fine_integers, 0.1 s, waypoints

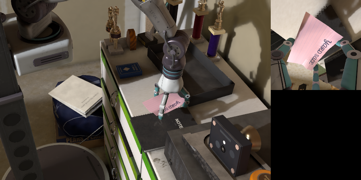R 352 -318 90, -1 1 -100, 10 -99 -1, 100, tips 0 -59 123, 48 28 123, -48 28 124. Camera -130 -925 801, 39 66 -65, 87 -48 3
35217,-31822,8971,-31315,-1585,80,10011,0,-5888,12309,4824,2785,12306,-4822,2784,12381

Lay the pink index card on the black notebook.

34953,-34096,8921,-31427,1115,50,9854,0,-5828,12299,4811,2764,12317,-4773,2771,12318
